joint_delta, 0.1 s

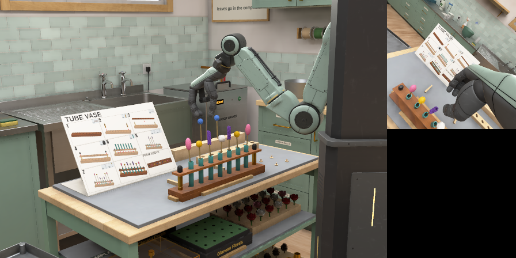R joints -67 13 127 -6 -107 8, 267 446 285, -5 -6 -100, 56 83 -8, 32, tips 19 30 149, 31 82 150, 9 82 150, -13 48 80. Torso joints 812. Base. Camera -1382 484 592, 98 0 -22, 0 -100 -1

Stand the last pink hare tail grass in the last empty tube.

done
